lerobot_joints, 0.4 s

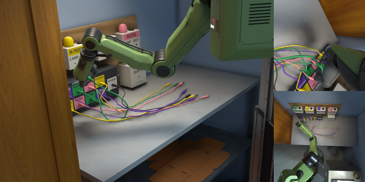R joints 27 24 93 -100 -56, 528 -420 1009, -17 -76 -62, 72 34 -61, 3, tips 19 34 105, 19 58 107, 7 45 62, -10 43 55. Torso joints 809. Base. Camera 408 918 1455, -5 -93 -36, -100 7 -6
{"j1.pos": 26.5, "j2.pos": 24.1, "j3.pos": 92.8, "j4.pos": -99.6, "j5.pos": -56.3, "grip.pos": 3, "thumb_x.pos": 18.8, "thumb_y.pos": 33.9, "thumb_z.pos": 105.4, "index_x.pos": 18.9, "index_y.pos": 58.5, "index_z.pos": 107.3, "middle_x.pos": 6.5, "middle_y.pos": 44.8, "middle_z.pos": 62.2, "ring_x.pos": -10.3, "ring_y.pos": 43.4, "ring_z.pos": 55.4, "t1.pos": 808.7, "forward.pos": 0.0, "left.pos": 0.0, "turn_left.pos": 0.0}

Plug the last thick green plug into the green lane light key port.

{"j1.pos": 45.0, "j2.pos": 20.5, "j3.pos": 67.7, "j4.pos": -94.7, "j5.pos": -73.0, "grip.pos": 0, "thumb_x.pos": 20.5, "thumb_y.pos": 49.4, "thumb_z.pos": 98.0, "index_x.pos": 22.5, "index_y.pos": 41.7, "index_z.pos": 98.2, "middle_x.pos": 6.5, "middle_y.pos": 44.8, "middle_z.pos": 62.2, "ring_x.pos": -10.3, "ring_y.pos": 43.0, "ring_z.pos": 55.8, "t1.pos": 808.7, "forward.pos": -0.1, "left.pos": 0.0, "turn_left.pos": 0.0}
